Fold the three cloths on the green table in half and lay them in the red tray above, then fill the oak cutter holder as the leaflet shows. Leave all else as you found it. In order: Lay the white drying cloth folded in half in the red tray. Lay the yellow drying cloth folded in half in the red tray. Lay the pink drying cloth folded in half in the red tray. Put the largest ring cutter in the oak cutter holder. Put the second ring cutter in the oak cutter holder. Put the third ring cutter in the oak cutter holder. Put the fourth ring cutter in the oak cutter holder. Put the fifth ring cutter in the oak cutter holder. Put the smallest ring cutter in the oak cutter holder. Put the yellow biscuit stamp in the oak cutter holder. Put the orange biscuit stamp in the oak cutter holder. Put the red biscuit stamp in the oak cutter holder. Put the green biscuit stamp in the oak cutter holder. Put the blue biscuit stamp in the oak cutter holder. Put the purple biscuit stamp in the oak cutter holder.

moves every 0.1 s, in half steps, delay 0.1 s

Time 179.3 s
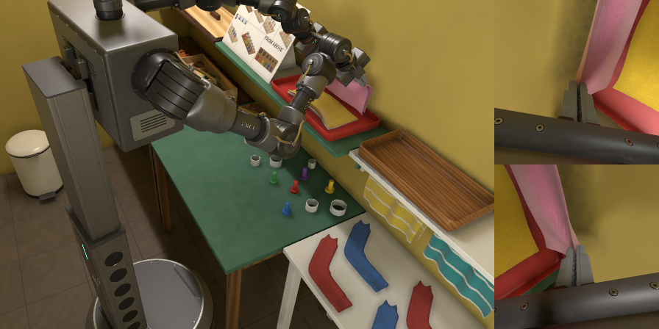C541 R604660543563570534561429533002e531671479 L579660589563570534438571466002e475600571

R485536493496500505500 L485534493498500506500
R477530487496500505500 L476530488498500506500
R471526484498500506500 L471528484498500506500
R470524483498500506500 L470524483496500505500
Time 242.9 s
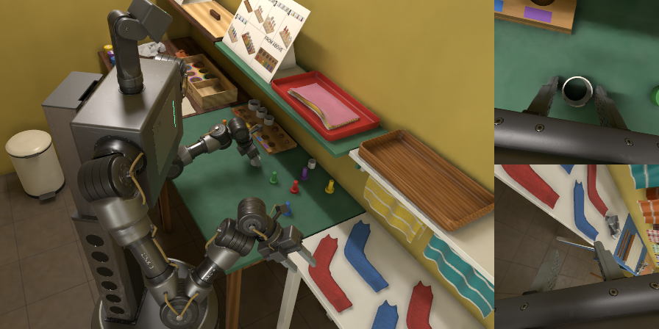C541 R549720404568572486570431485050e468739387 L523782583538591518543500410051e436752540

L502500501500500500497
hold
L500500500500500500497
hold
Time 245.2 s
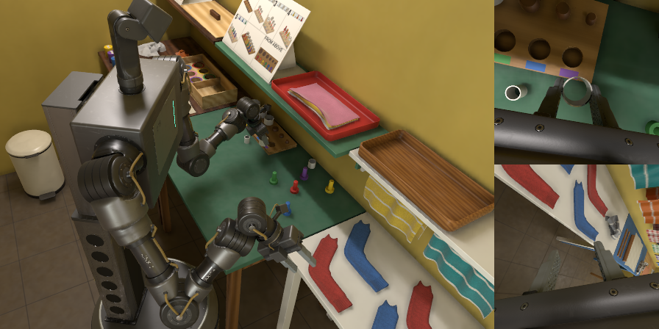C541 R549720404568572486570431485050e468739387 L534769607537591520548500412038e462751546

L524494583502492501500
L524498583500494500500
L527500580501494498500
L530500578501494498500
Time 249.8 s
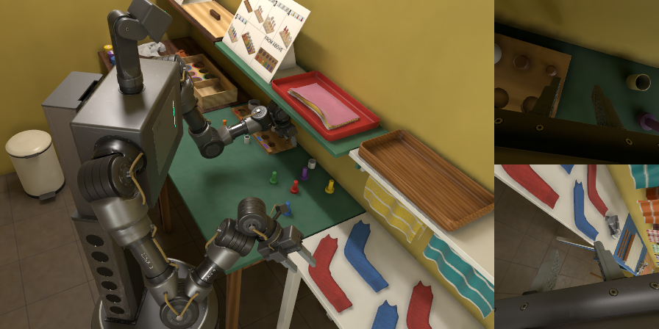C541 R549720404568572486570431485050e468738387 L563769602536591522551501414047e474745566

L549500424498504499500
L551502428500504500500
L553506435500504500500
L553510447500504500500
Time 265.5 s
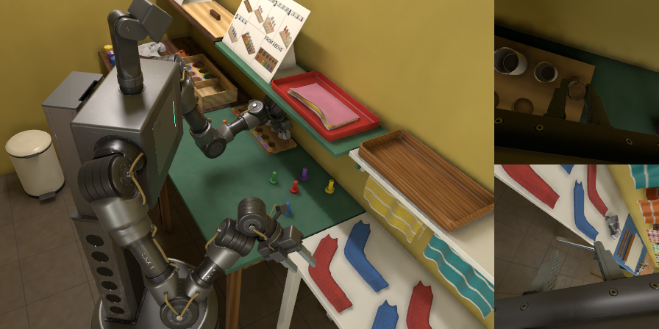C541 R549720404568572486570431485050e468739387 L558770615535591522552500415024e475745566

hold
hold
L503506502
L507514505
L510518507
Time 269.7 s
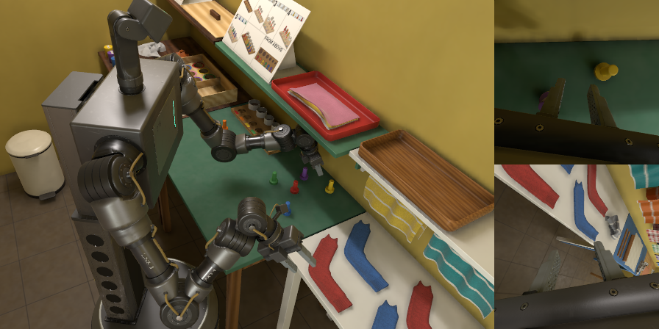C541 R549720404568572486570431485050e468739387 L588769551541591510522500402034e491739554

L533508450498508499500
L524506466
L510504483500502500500
hold
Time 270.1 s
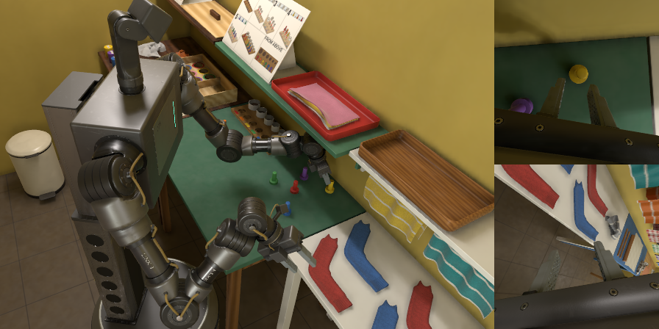C541 R549720404568572486570431485050e468739387 L593770543541591508519500402034e495737551

hold
L500500500
hold
L503502500
L507508500
L513518502
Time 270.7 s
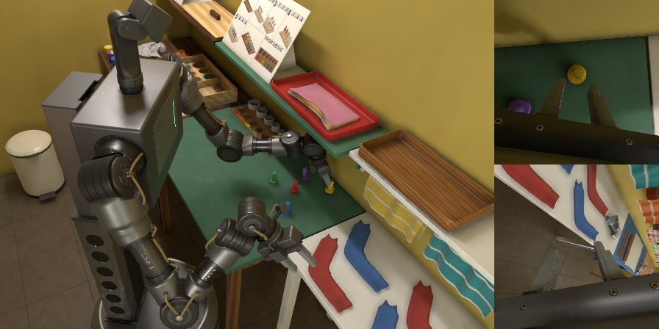C541 R549720404568572486570431485050e468739387 L594770543541591508518500402034e496736551

L519526504
L523528506
L523528506
L519524504
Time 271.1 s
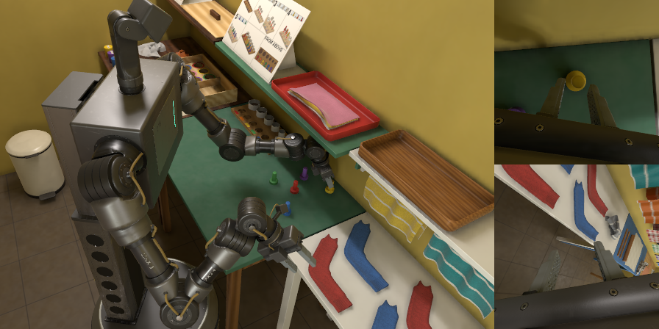C541 R549720404568572486570431485050e468739387 L597775544541591508518500402034e498735551

L515518503
L509510501
hold
L500502500
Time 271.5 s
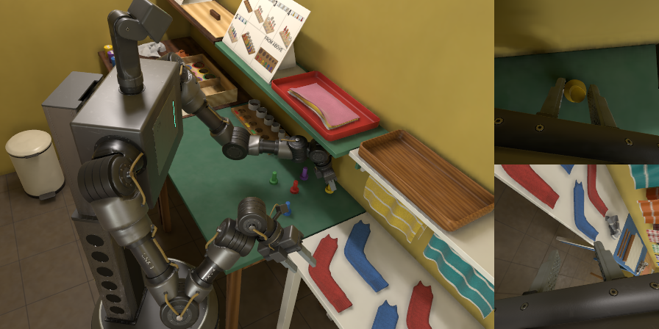C541 R549720404568572486570431485050e468739387 L601779544541591508518500402034e501733550

hold
hold
L500500500500500500497
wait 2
L500498500500500500497
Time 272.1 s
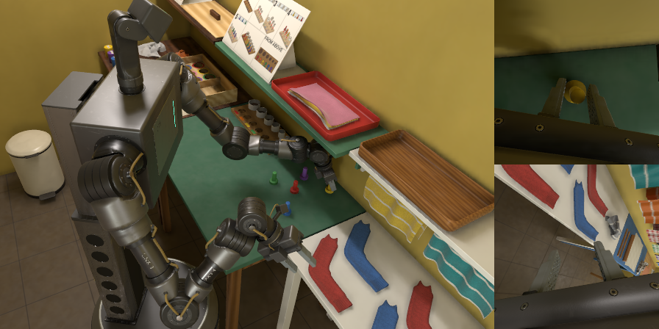C541 R549720404568572486570431485050e468739387 L601779544541591508518500402031e501733550

hold
L500500500500500500497
hold
L500500500500500500497
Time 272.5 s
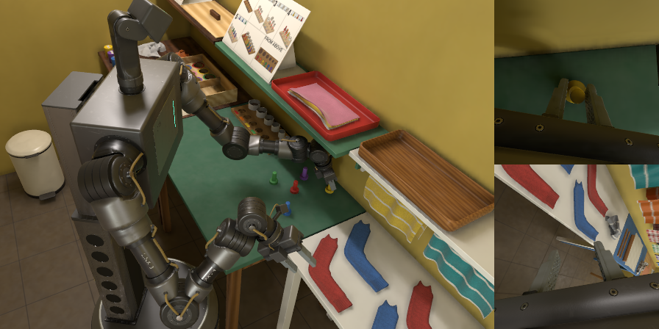C541 R549720404568572486570431485050e468739387 L601779544541591508518500402026e501733550

hold
L500500500500500500497
hold
L498500499500500500497
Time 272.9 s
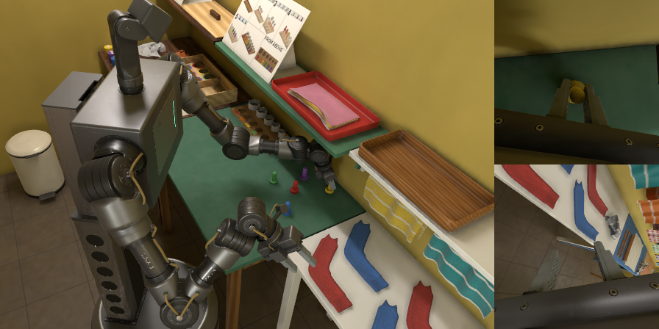C541 R549720404568572486570431485050e468739387 L601779544541591508518500402020e501733550

hold
L499500502500500500497
hold
L500498500500500500497
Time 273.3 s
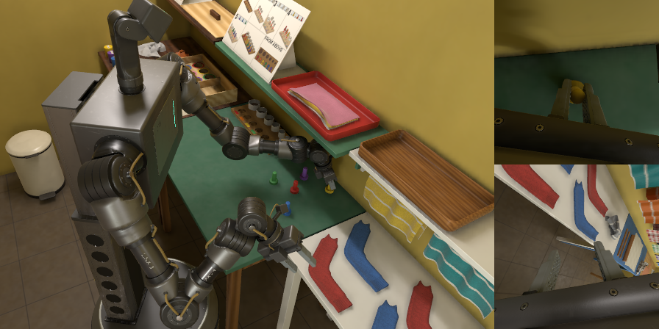C541 R549720404568572486570431485050e468739387 L601779544541591508518500402017e501733550

L500498500500500500497
hold
L500500500500500500497
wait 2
L495482507
L488464516500498500500
L477454540500494500500
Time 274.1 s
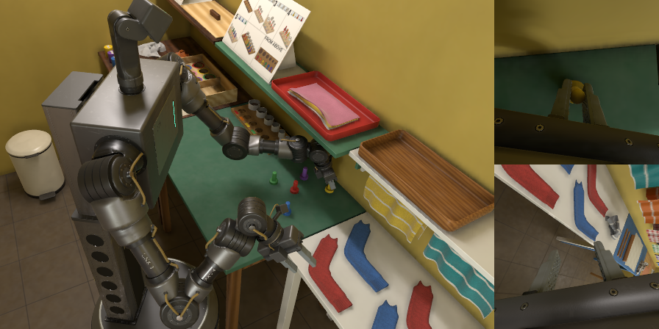C541 R549720404568572486571431485050e468739387 L600777545541591508518500402017e500733551

L466460559500490500500
L457472575500488500500
L453484577500488500500
L448492576500488500500
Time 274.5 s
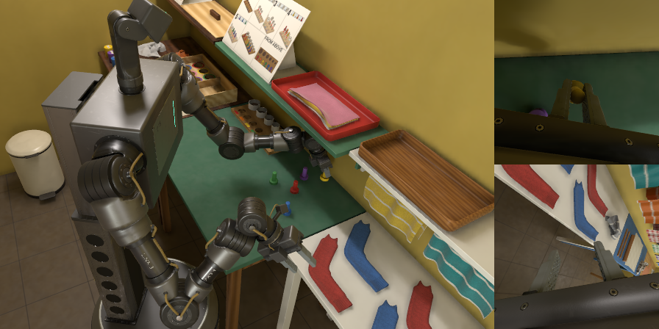C541 R549720404568572486570431485050e468739387 L593770557541591511525500403017e494737556

L447494575500488500500
L444496576500486500500
L442496574500486500500
L439498569500488500500
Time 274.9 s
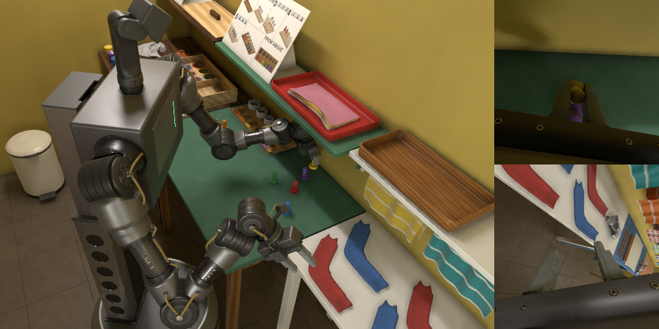C541 R549720404568572486571431485050e468739387 L584769571540591513532500405017e487741559

L434498566502488501500
L428498557502490501500
L424498552500490500500
L421500549500490500500
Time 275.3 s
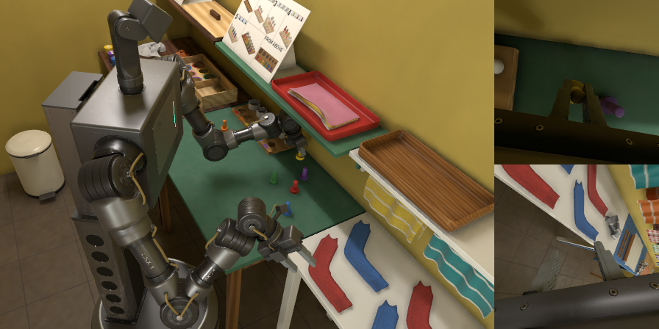C541 R549720404568572486571431485050e468739387 L571768584539591517540500408017e478745561

L425500554502490501500
L430498561502490501500
L437498568500490500500
L442498572500490500500
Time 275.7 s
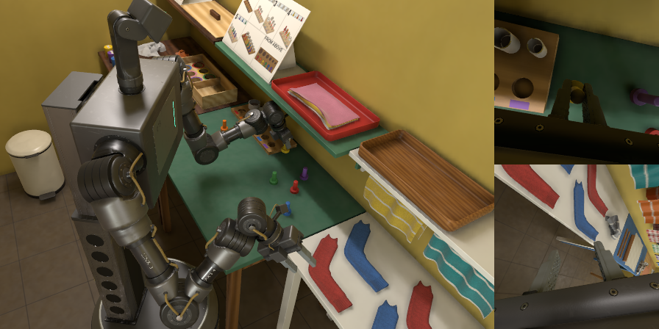C541 R549720404568572486570431485050e468739387 L555768596538591519546500411017e468748559

L445498574500492500500
L447498575502492501500
L448500576502490501500
L449498579502490501500
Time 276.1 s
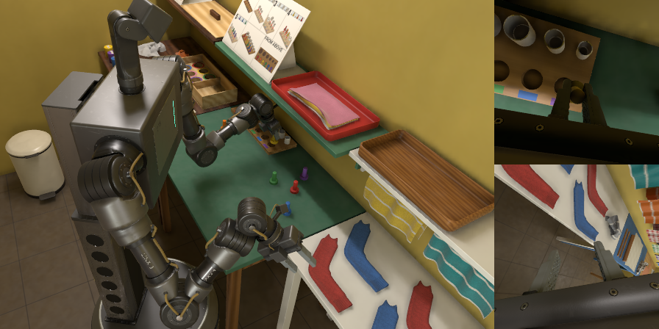C541 R549720404568572486570431485050e468739387 L544768610537591521551500414017e467749556

L449498579500492500500
L452500579500492500500
L453502580500492500500
L454502582502492501500
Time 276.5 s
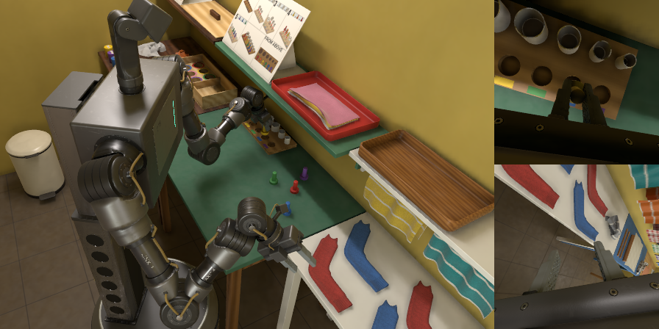C541 R549720404568572486570431485050e468739387 L533768629535591524557499418017e471747559

L458502580502492501500
L462502578502494501500
L466502572500494500500
L474500558
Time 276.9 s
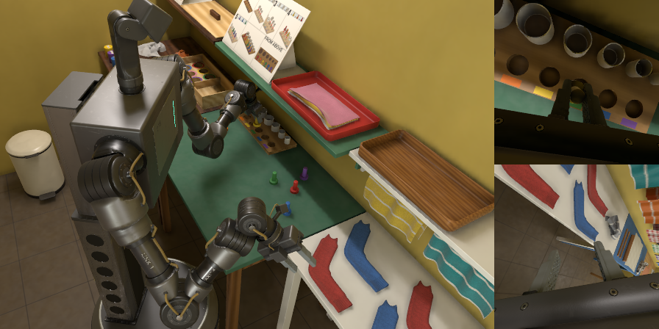C541 R549720404568572486570431485050e468739387 L526768643534591525560500420017e473746564

L483500542500496500500
L489500522
hold
hold
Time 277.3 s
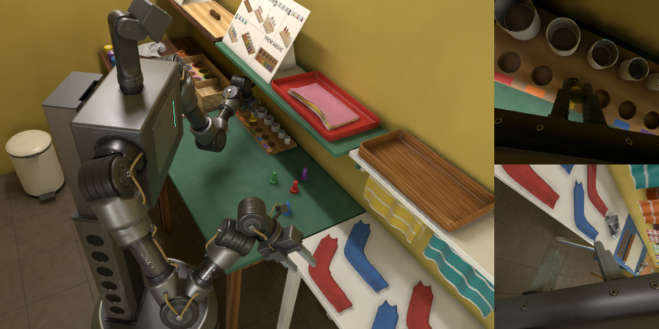C541 R549720404568572486570431485050e468739387 L522768652533591526562499422017e475744570

L501500498
hold
hold
L500510500
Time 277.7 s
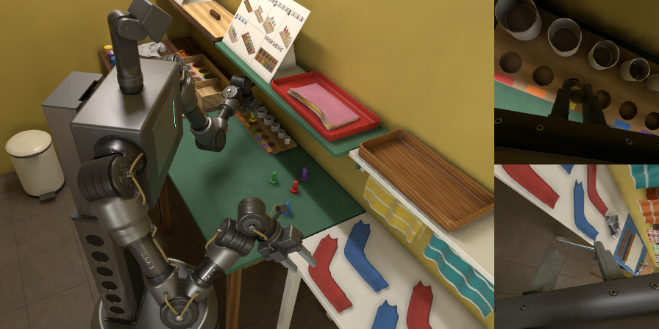C541 R549720404568572486570431485050e468739387 L522768652533591526562500422017e475744570

L501518498
L500522497
L498520499
L500516500
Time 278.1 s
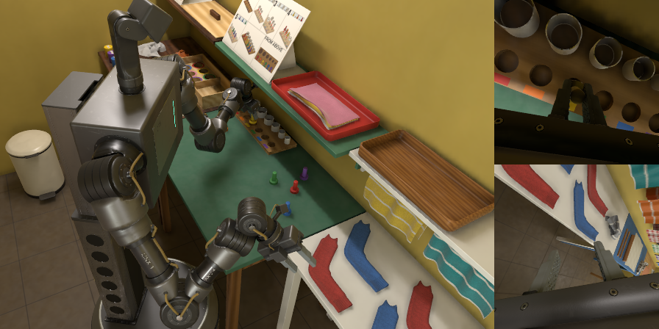C541 R549720404568572486570431485050e468739387 L522772652533591526562500422017e474744569

L500512500
L500510500
L500508500
L500504500
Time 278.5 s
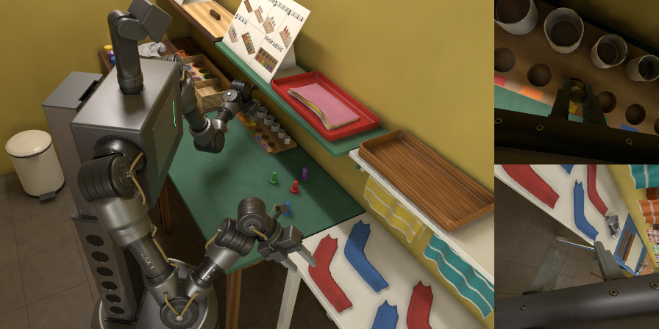C541 R549720404568572486570431485050e468739387 L522774652533591526562500422017e474744569

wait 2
L498508499
L498512499
L498514499
L498510499
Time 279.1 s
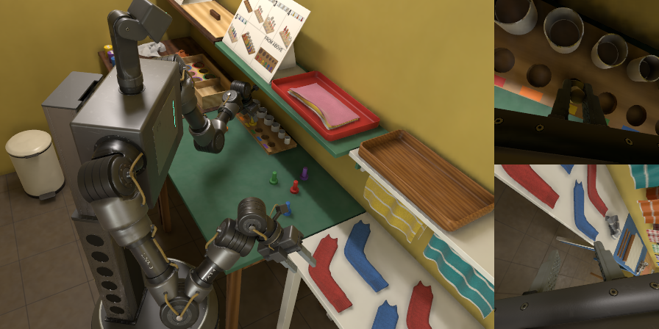C541 R549720404568572486570431485050e468739387 L522775652534590526562500422017e474745568

hold
L498502499
hold
hold
L498502499499500502517
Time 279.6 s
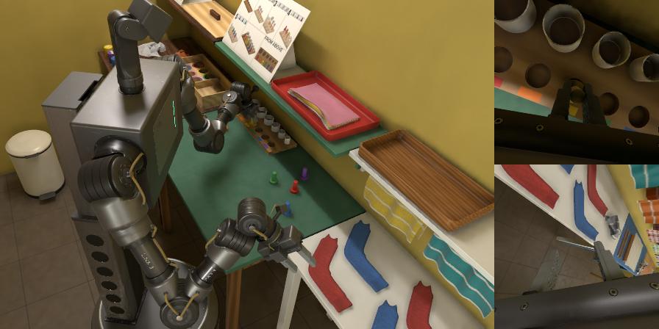C541 R549720404568572486570431485050e468739387 L522777652534590526562500422017e474745568

hold
hold
hold
hold
L500500500
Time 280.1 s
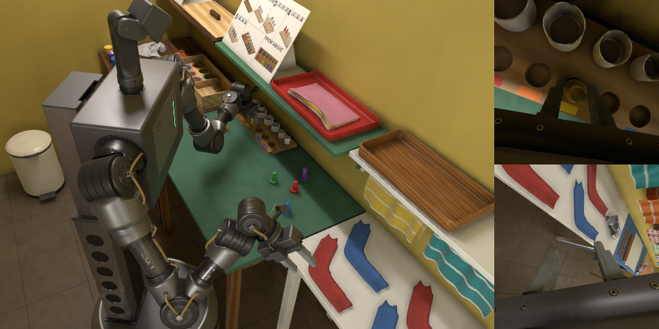C541 R549720404568572486570431485050e468739387 L522777652533591526562500422034e473745569

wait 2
L498482499
L495464497
L481452489500498500500
L464454482
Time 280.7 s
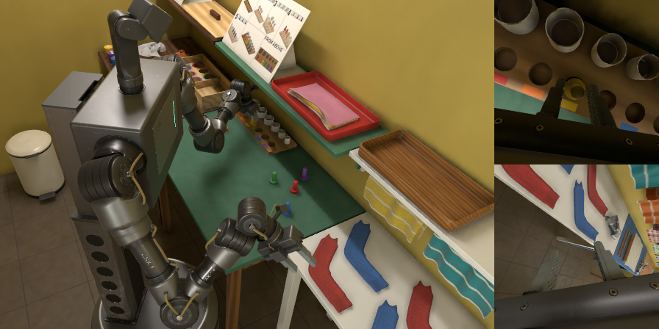C541 R549720404568572486570431485050e468739387 L521772652533591526562500422034e474745569

L443468479500494500500
L430484477500492500500e495510465
L422494479500490500500e495510462
L420498478500490500500e495508462
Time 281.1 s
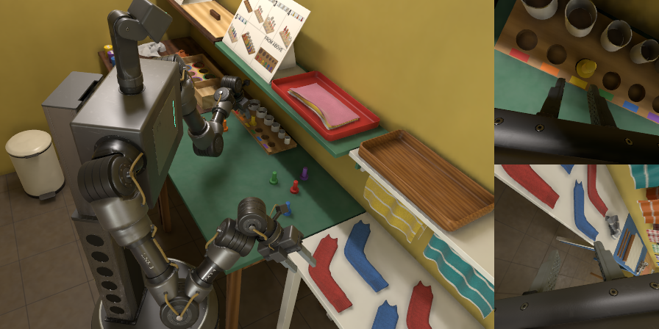C541 R549720404568572486570431485050e468739387 L507766647532590528566500425034e473746562

L423502477499488502500e491508464
L424506476499488502500e492508463
L427510475500488500500
L435514478500490500500
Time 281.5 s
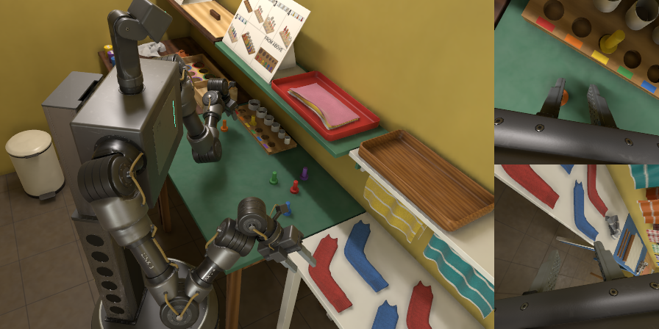C541 R549720404568572486570431485050e468739387 L492767642530591530572500431034e473748554

L449514481500492500500
L465512487499494502500
L482506494
hold
